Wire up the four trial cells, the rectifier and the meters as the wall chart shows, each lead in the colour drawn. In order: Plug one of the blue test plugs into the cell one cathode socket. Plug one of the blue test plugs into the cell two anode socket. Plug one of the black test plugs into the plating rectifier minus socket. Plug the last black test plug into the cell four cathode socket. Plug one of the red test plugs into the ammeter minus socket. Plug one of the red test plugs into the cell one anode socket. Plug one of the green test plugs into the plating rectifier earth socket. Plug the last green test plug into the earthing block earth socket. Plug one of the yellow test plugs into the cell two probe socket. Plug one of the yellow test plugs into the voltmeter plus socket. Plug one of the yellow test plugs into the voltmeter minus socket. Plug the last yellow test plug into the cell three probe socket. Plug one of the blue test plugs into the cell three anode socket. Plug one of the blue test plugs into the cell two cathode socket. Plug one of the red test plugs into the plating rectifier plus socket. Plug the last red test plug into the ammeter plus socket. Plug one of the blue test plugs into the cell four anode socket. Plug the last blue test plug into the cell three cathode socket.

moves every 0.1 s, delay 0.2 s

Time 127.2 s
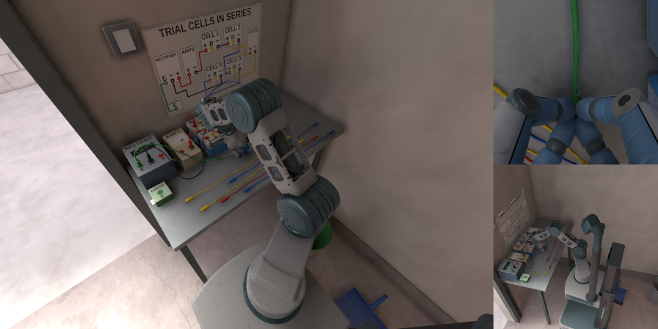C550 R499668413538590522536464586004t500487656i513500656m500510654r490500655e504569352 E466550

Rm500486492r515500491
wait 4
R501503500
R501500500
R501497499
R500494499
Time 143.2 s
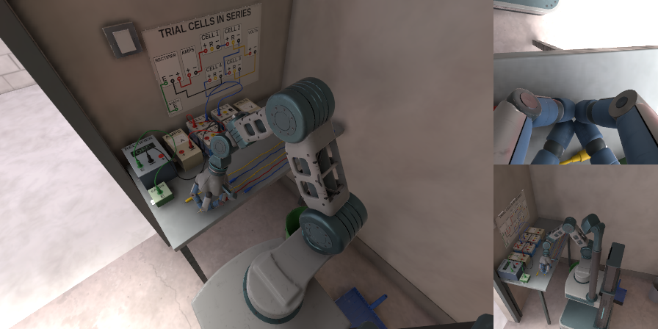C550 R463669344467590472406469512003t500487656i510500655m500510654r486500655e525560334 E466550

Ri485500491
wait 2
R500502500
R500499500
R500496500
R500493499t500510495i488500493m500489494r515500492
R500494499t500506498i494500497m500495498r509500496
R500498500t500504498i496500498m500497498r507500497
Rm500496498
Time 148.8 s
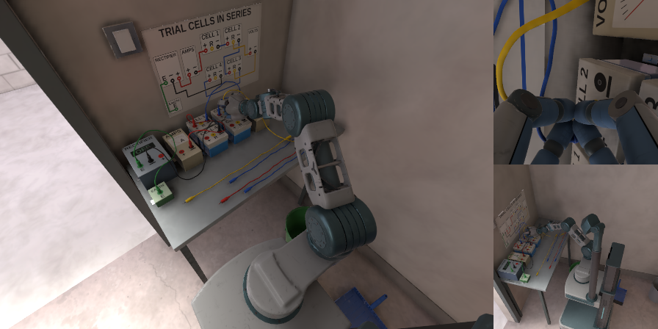C550 R476644456447548570472568432002t500488656i510500655m500509654r486500656e535576355 E466550

R500503500t500518489i475500483m500477484r528500481
Rt500521486i471500478m500473479r532500476
Rt500524483i467500473m500469475r536500472
Rt500527481i464500469m500466471r540500467
Rt500530478i461500464m500463466r543500462
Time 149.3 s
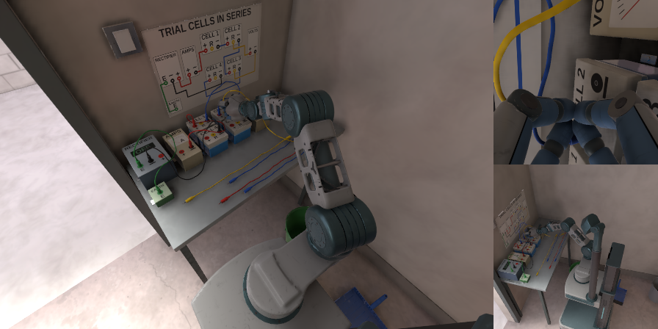C550 R476645456447548570471568432001t500488656i509500655m500508654r486500656e535577355 E466550

hold
hold
hold
hold
R500500499495500496500t500532475i459500459m500461462r546500457
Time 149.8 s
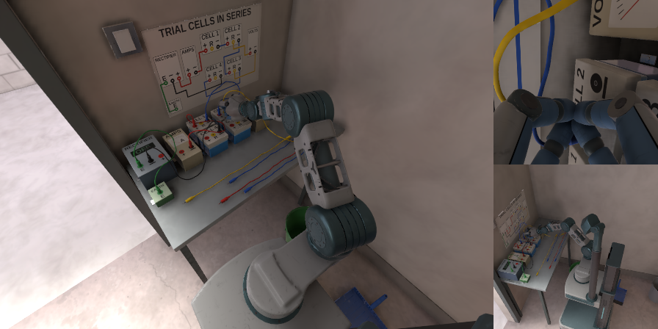C550 R476645456447548570471568432000t500488656i509500655m500507653r486500656e535577355 E466550

R500499498491501492500t500533472i457500455m500459458r547500453
R500497498489501491500t500534472i456500455m500459457r548500452
R501497498489501492500
R501499498493501495500
R501502498
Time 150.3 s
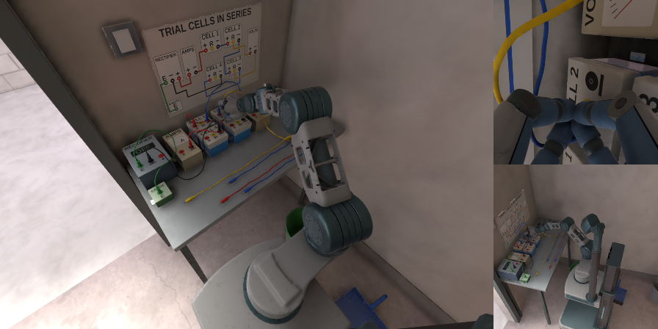C550 R476645456452559565477563426000t500488656i509500654m500507653r486500656e533574355 E466550

R501505498
R501508498
R501509498
R501510498
R501509498
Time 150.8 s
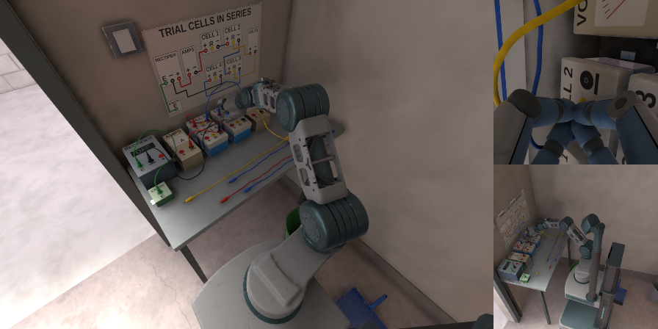C550 R476646456455564562478560423000t500488656i509500654m500507653r486500656e532574356 E466550

R501507498
R501507498
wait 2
R501509498
R501510498
R500507498
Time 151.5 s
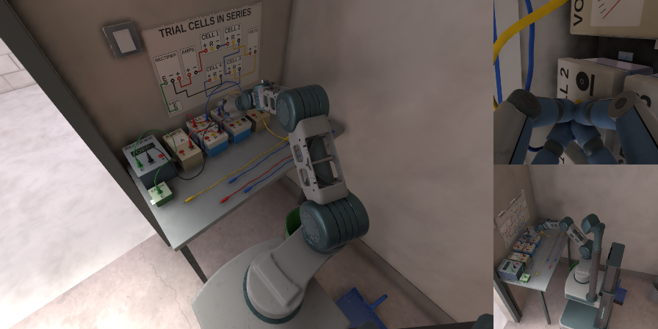C550 R476647456455564563478560423000t500488656i509500654m500507653r486500656e532574356 E466550

R500503499499500499500
R500501499
R499500499500500500500i457500455m500460458
Rt500526481i465500470m500468472r540500467
Rt500509494i488500491m500490493r518500489
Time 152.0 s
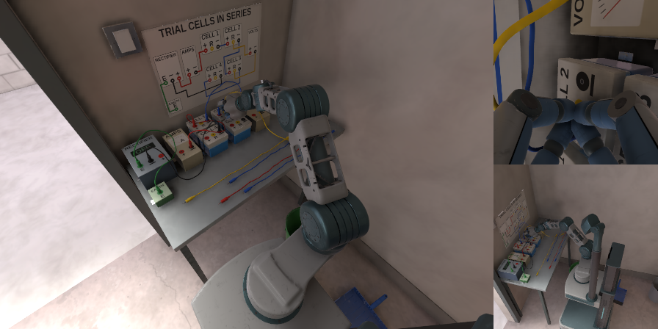C550 R476647456455564563478560423000t500488656i509500654m500507653r486500656e532574356 E466550

R500499500t500495501i507500502m500509503r498500500
Rt500493502i509500503m500511504r495500501
R500499500t500493502
Rt500494502r495500502
R500499500t500498500m500503501
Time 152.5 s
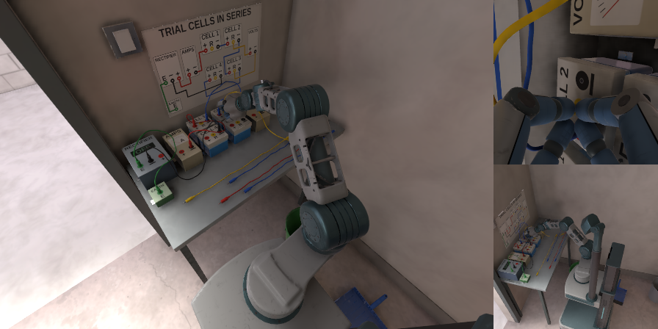C550 R476647455455564563478560423007t500486656i513500655m500511655r485500656e532574356 E466550

R500499500t500501499m500503501r499500500
R500497500m500503501r501500500
R501496499t500499500i503500500m500505501r498500500
R505494494499501501500m500503500r498500500
R509492488497503502500
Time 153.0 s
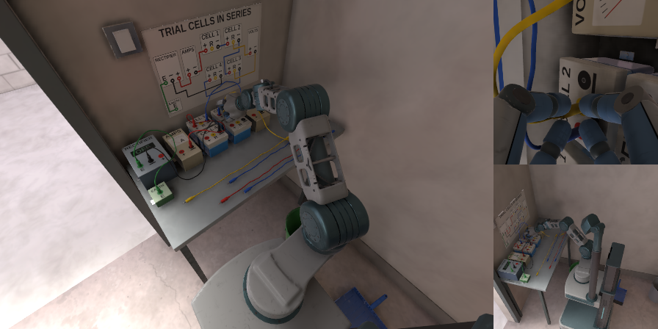C550 R476646455455563563478560423019t500480657i518500658m500518657r480500658e532573355 E466550

R512487485493508504500
R513483484488514507500
R512480485484520510500
R512479486481525512500
R516482487479529513500
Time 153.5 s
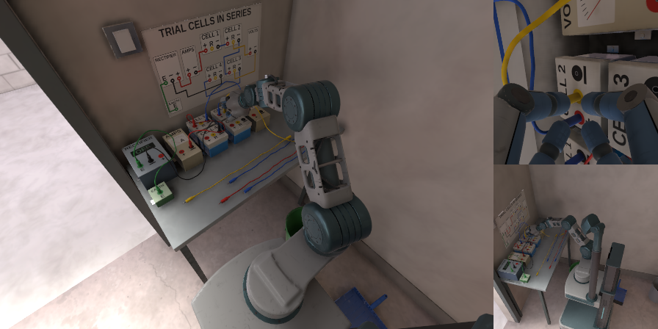C550 R481641449458567561465551421023t500479657i521500658m500521657r479500658e535568349 E466550

R521485488478533514500e503492491
R526490490479536513500
R529494491480537512500
R530498493482538512500
R532500494483539511500
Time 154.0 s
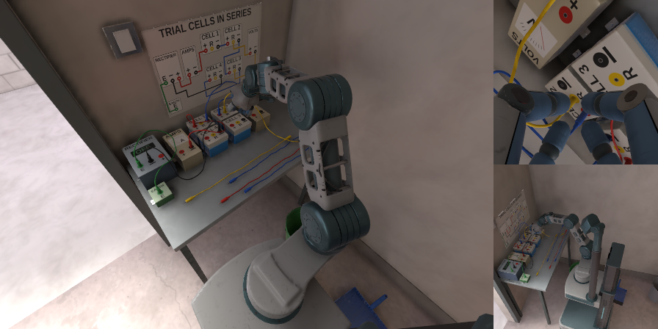C550 R490633443471579554423514438023t500479657i521500658m500521657r479500658e536561343 E466550

R533503494485540509500
R533504494486541508500
R533504494488541507500
R534505494490542505500
R532507494492542504500e497506509
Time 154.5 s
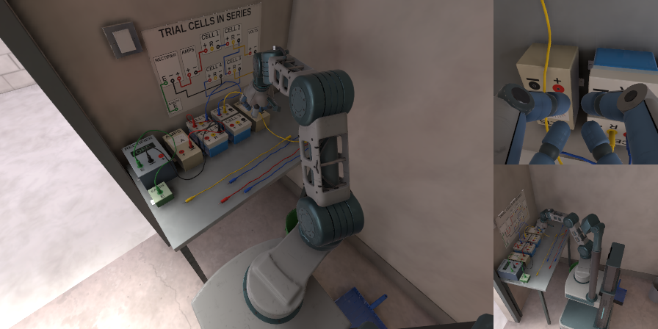C550 R509633439491591541402485512023t500479657i521500658m500521657r479500658e536560345 E466550

R532508495494543503500
R533508494495543502500
R532509494497543500500
R531511494499543499500
R532512495500543498500
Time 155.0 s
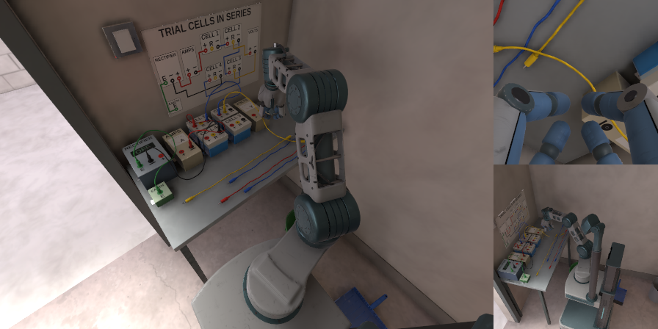C550 R527637435510596527441484579023t500479657i521500658m500521657r479500658e535562349 E466550

R532513495502543496500
R531514495504542495500
R529515495505539494500e493517520
R527517496505535494500
R522521498505529494500
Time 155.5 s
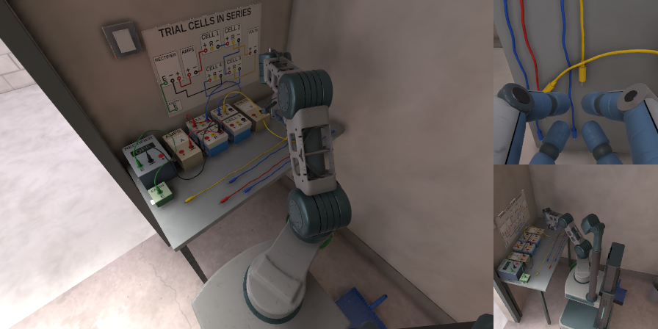C550 R545643432529595513515482597023t500479657i521500658m500521657r479500658e531566357 E466550

R518522499505524494500
R515521500504518495500
R510517500503512496500
R505510500502506498500
hold
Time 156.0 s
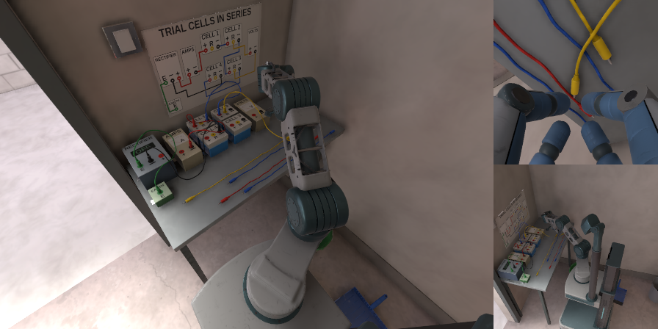C550 R557653431542591502558471576023t500479657i521500658m500521657r479500658e529575366 E466550

R500500500
hold
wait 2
R504501500
R509503501
R514505501
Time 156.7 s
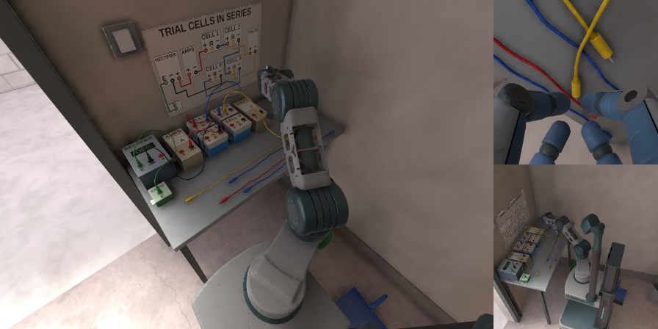C550 R558656431544590501562469572023t500479657i521500658m500521657r479500658e529576367 E466550

R515507501
R511510500
R506512500
R501514500
R500515500
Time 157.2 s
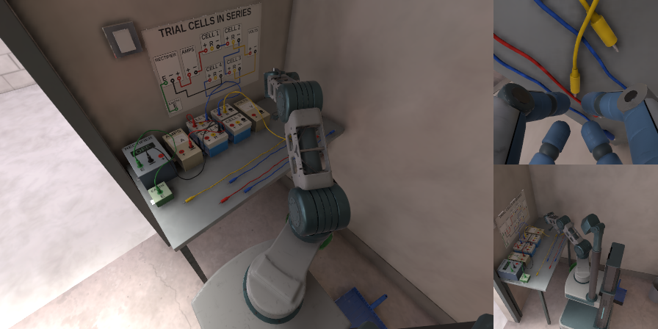C550 R564659431544590501562469572023t500479657i521500658m500521657r479500658e533578368 E466550

R500513500
R500510500t500505500i495500500m500496500r505500500
R500507500
R500505500t500505500i495500500m500495500r505500500
R500503500t500501500i499500500m500499500r501500500
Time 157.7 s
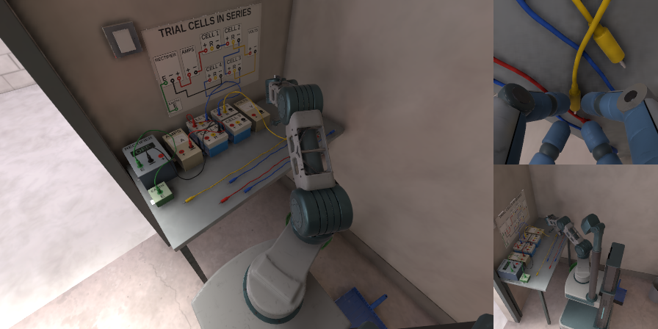C550 R564666432544590501562469572023t500479657i521500658m500521657r479500658e533580369 E466550

R500502500t500504498i493500497m500494497r507500497
R500502500t500509496i486500493m500487494r514500493
R500502500t500507497i488500494m500489495r511500494
R500502500i491500495m500494497r506500497
R500503500t500507497i490500495m500494497r506500497
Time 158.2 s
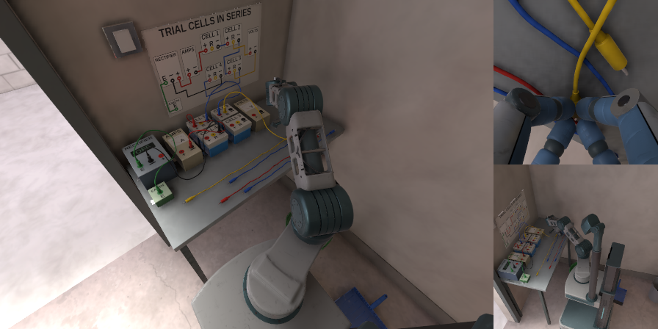C550 R564668432544590501562469572010t500486657i514500657m500514656r486500656e534581369 E466550

R500504500t500508496i488500494m500492496r508500496
R500505500t500509496i487500493m500491495r510500495
Rt500509495i485500492m500490494r511500494
Rt500511494i483500490m500487492r513500492
Ri482500490r514500492
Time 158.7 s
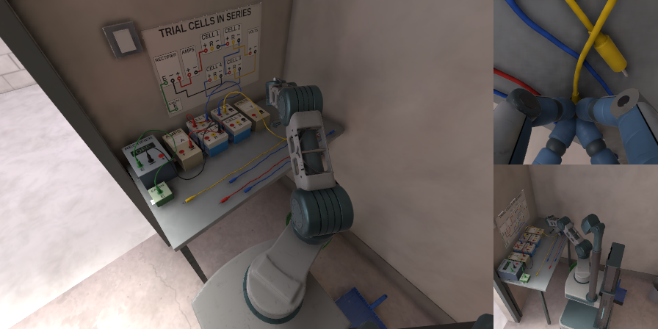C550 R564668432544590502562469572005t500487656i513500656m500511654r490500655e534581369 E466550

Rt500512493i482500489m500486492r514500491
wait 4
R500502499
R500499499
R500496500e500501500
R500493500t500510495i485500492m500490494r511500494e500501500
R500494500t500506498i491500496m500496498r505500498
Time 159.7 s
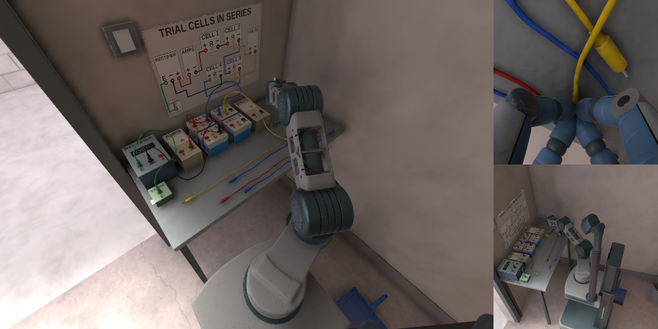C550 R564668432544590502562469572004t500487656i513500656m500510654r491500654e534581369 E466550

Rt500504498i493500497m500498499r503500499
Rr503500498
Ri492500496
hold
hold
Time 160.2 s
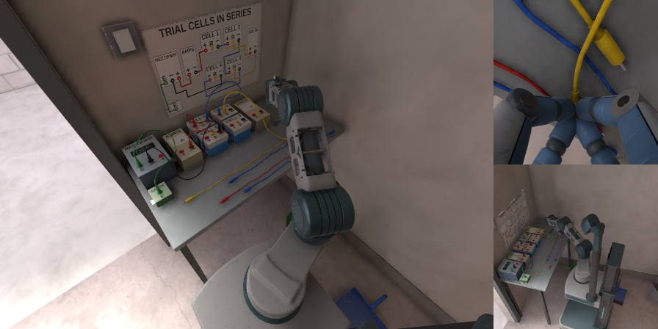C550 R564666432544590501562469572006t500486657i514500657m500511655r490500655e534581368 E466550

hold
R500492500t500507497i490500495m500494497r506500497
R500483500501500501500t500511494i482500490m500487492r513500492
R498475500502501504500t500514492i478500487m500483489r517500489
R495470500503502507500i478500486r517500489
R486466501506504513500m500484490
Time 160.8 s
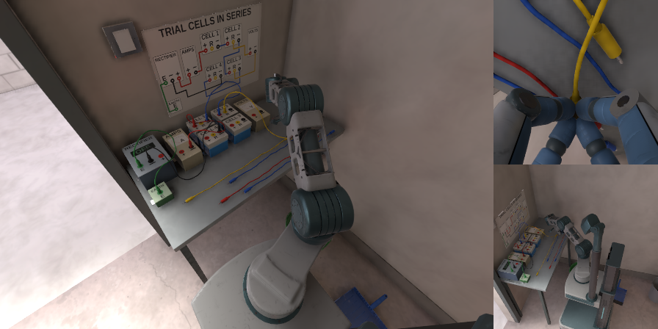C550 R564663432543590502562469572005t500486656i513500657m500511654r490500655e534579367 E466550

R477466502509506519500t500516491i476500484m500482488r519500488
R471467502511507524500
R467470505512508528500t500519488i471500480m500477484r523500484e539492467
R466475508511508529500t500522486i467500476m500473481r527500480e539500476
R466480511510507529500t500527482i461500469m500468474r532500473
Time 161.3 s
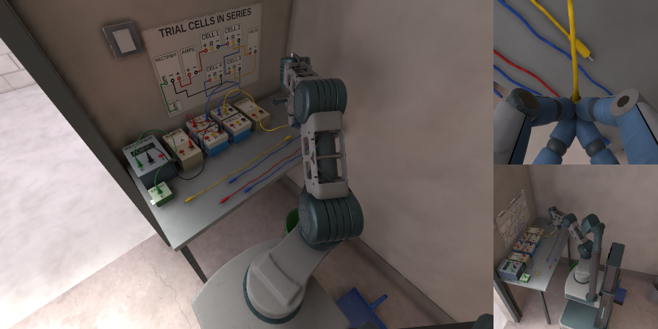C550 R555646433519598511575478563004t500486656i513500657m500510654r491500654e543570356 E466550

R465486516509507530500t500529479i458500463m500465469r535500468
R464490520509508532500t500530477i457500461m500463467r537500466
R463495524508507533500
R462498526507506533500m500464467
R465501526505505531500
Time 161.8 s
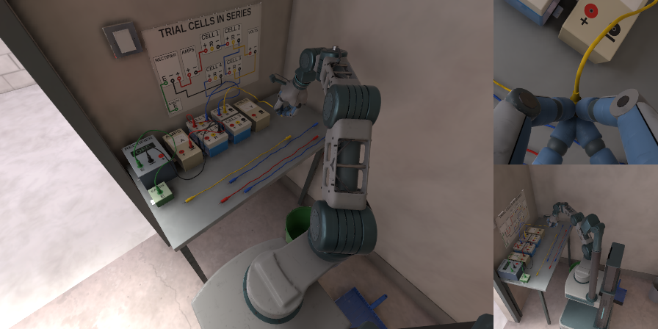C550 R535636440472592529586510550003t500487656i513500657m500509653r492500653e557570352 E466550

R469504524504504528500
R473509520504504525500
R477514517503503521500
R484519512502502516500e505528513
R488523508502502512500
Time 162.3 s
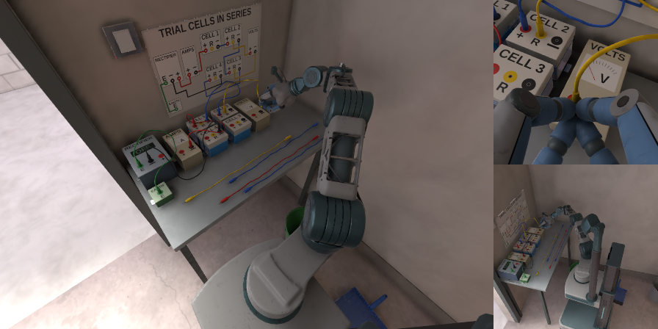C550 R517636453435565540575548544003t500487656i513500657m500509653r492500653e561580362 E466550

R493520504502501509500
R495515502501501506500t500529479i458500464m500465470r535500469
R497509502t500524484i464500472m500471478r529500477
Rt500519488i471500479m500478484r522500484
Rt500514492i478500486m500485490r515500490
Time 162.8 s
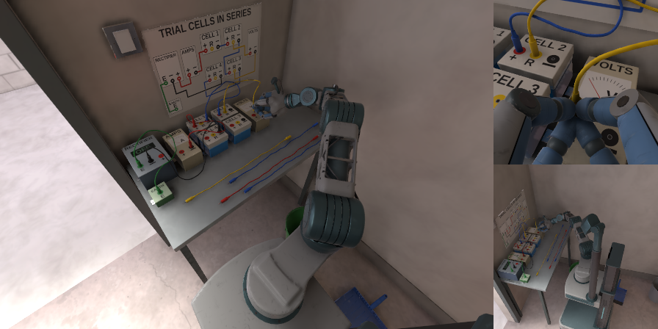C550 R511646457425549543565562543003t500487656i513500657m500509653r492500653e563591368 E466550

hold
R500500500501500500500
R500501500504499498500
R500503499507499496500
R500503499
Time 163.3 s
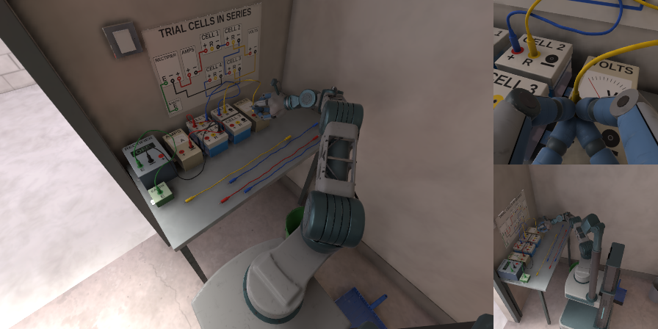C550 R510646457424549544565562544004t500486656i513500657m500510654r491500654e563592368 E466550

R501503500502500499500
R500503501
R500503500
R500503499
R500503500
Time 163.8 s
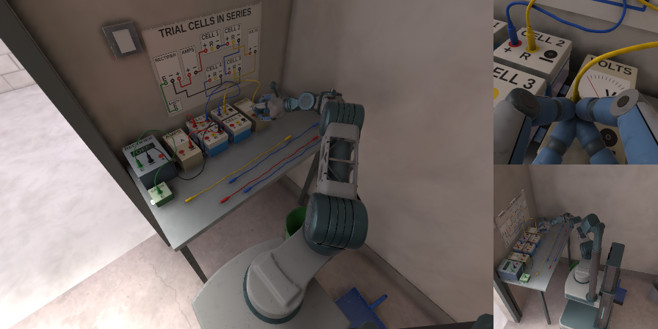C550 R510648457426548546567557548004t500486656i513500657m500510654r491500654e563591367 E466550

R500502500
R500502500
Rt500517490i474500482m500480486r520500486
Rt500521487i469500478m500475482r525500482
Rt500523484i465500473m500471478r529500477
Rt500526482i462500469m500468474r532500473
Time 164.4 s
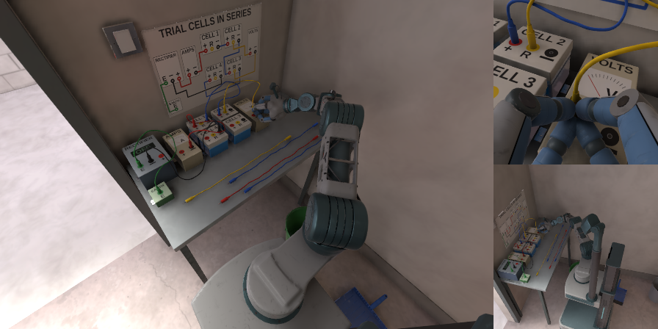C550 R510649457426548547567557548004t500486656i513500656m500509654r492500654e563591367 E466550

Rt500530478i457500461m500463467r537500466
R500503500
R500504500
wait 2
Rt500529479i459500464m500465470r534500469
Rt500526482i462500469m500469474r531500474
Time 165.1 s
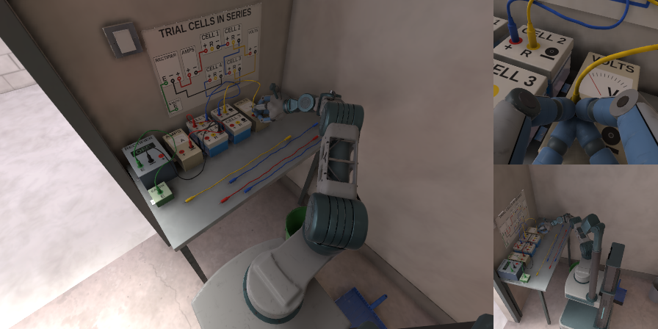C550 R510650457426548546567557548003t500487656i513500656m500509653r493500653e563592367 E466550

Rt500521487i469500477m500475482r525500481
R501499500497501495500t500517491i475500484m500482488r518500488
R501497499494501490500t500517490i475500483m500481487r519500487
R501496498493501488500
R502497498493501489500t500519488i472500480m500478484r522500484
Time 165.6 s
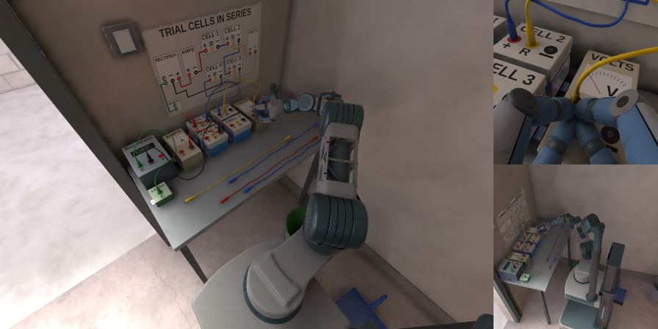C550 R510650457426549546567556548004t500486656i512500656m500509654r492500654e562591367 E466550

R502499499496501492500
R501502499t500523485i467500475m500473480r527500479
R501505499499500499500t500527482i463500470m500468475r531500474
R502507499t500530478i459500463m500464469r535500468
R502508499t500533475i455500457m500461463r539500462
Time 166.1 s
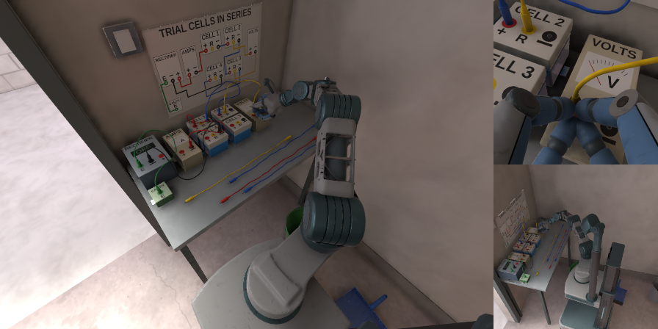C550 R511649457437565542577548542004t500486657i513500656m500509654r492500654e558584366 E466550

R502508499t500536471i453500451m500458457r541500457
R502508499
R502507499
hold
hold
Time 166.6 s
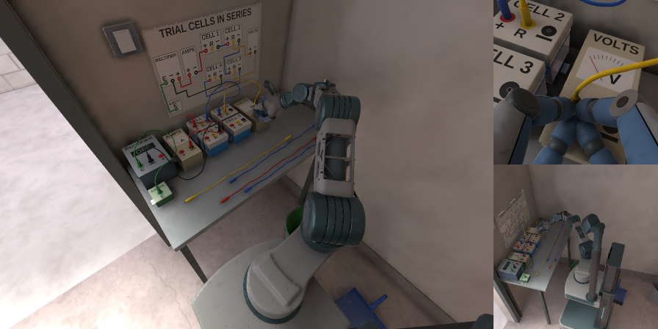C550 R511651457437565542577548542004t500486656i512500656m500509653r493500653e558585366 E466550

R502508499
R502509499
R501506499
R501503499499500499500
R500501499
R500500500500500500500t500535472i453500452m500459458r540500458
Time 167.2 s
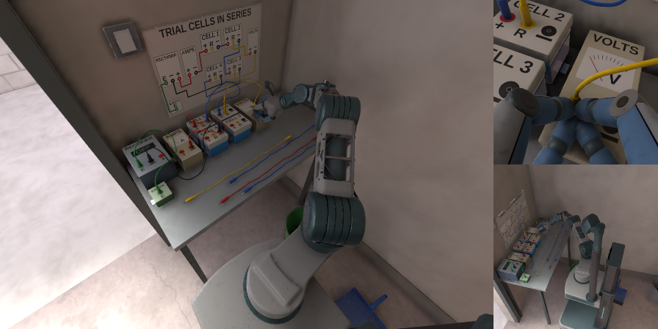C550 R511652457436564543577548542004t500486656i512500656m500509653r493500653e558586367 E466550

R500499500t500527480i462500467m500467472r532500472
Rt500510493i484500489m500489493r510500493
Rt500497500i504500500m500507503r491500503
Rt500495502i507500502m500509504r489500504
Rt500495502i508500502
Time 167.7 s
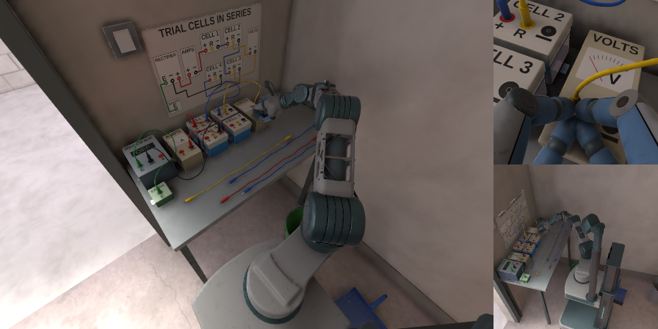C550 R511651457436564542577548542005t500486656i512500656m500509654r492500654e558585366 E466550

Rt500496502i506500502
R499500500t500497501i502500501
R499499500i499500500r496500502
R499498500t500501500m500501500r495500502
R500496499t500499499i502500499m500503500r493500501e502503498
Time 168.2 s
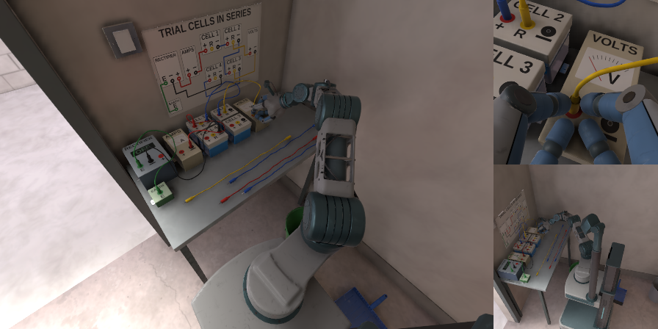C550 R511651457436564543577548542018t500480658i520500658m500518657r484500656e558585366 E466550

R506494496500499499500t500499499i502500500m500503500r493500501e504498495
R513492493501499497500r497500500e506493492
R516487490503497491500r501500500
R517482488504493485500
R517477488505490478500
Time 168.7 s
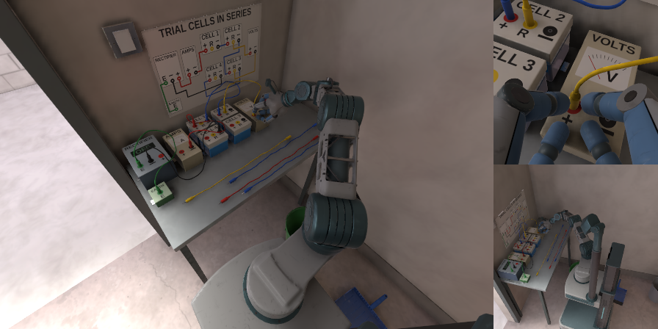C550 R514649455437565542577546543023t500479657i521500657m500521657r477500658e559584364 E466550

R517477489506488473500
R517478485506485469500
R518482481504483466500
R518491476502481465500e481483475
R516501472500480465500e479487475
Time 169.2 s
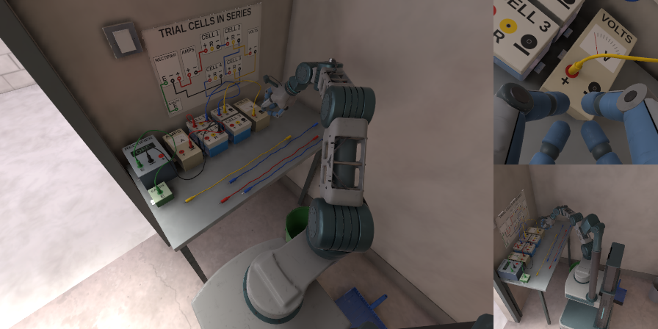C550 R524638449460582540578508561024t500478657i521500658m500521657r479500658e556572354 E466550

R516510471498479465500
R515517473496479466500
R514523478494481468500
R514525485493483471500
R513528495493486476500
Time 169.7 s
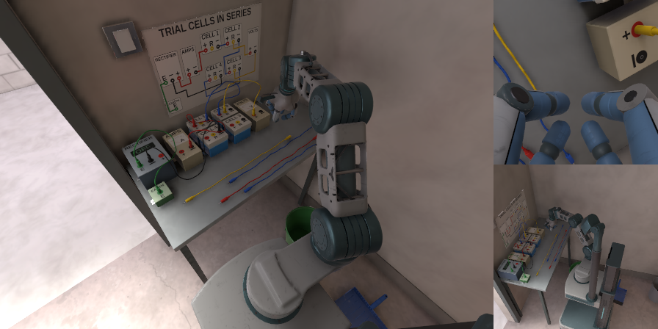C550 R534640435501594534542468585024t500478657i521500658m500521657r479500658e546565343 E466550

R512529502494489480500
R510525506496492486500
R506518506497495490500
R504510503
R501504501499499498500
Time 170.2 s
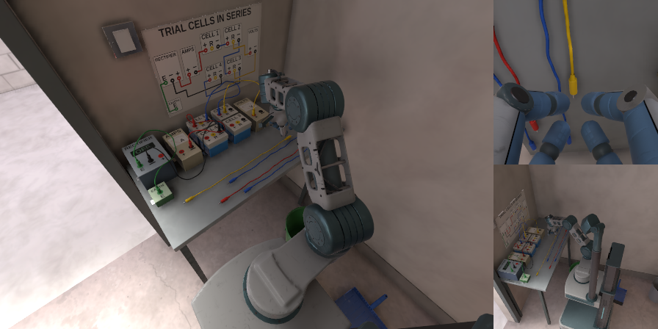C550 R542653432530591529507468594024t500478657i521500658m500521657r479500658e535568349 E466550

R500500500
hold
hold
hold
R504501503
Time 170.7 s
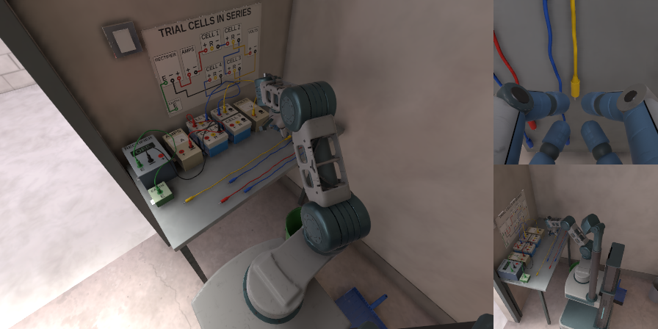C550 R543656433533590528503469595024t500478657i521500658m500521657r479500658e533570352 E466550

R508503506
R511506508
R511508509
R508510507501501499500
R504513503
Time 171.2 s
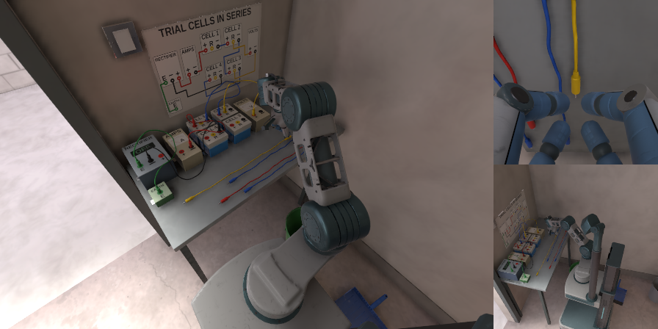C550 R545657435533590528503469595024t500478657i521500658m500521657r479500658e534571354 E466550

R501514500
R500514500e501510502
R500513500e501509502
R500510500t500505500i495500500m500495500r506500500
R500507500
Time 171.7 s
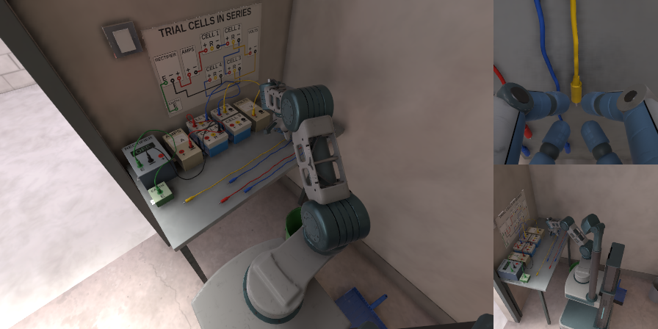C550 R548664437534590528504469595024t500478657i521500658m500521657r479500658e535575356 E466550

R499505500t500505500i494500500m500495500r506500500
R500503500t500502499i496500498m500497498r504500498
R500502500t500506497i490500495m500490495r510500495
R500502500t500503499i495500498m500496498r505500498
R500502500t500506498i491500496m500492497r509500496
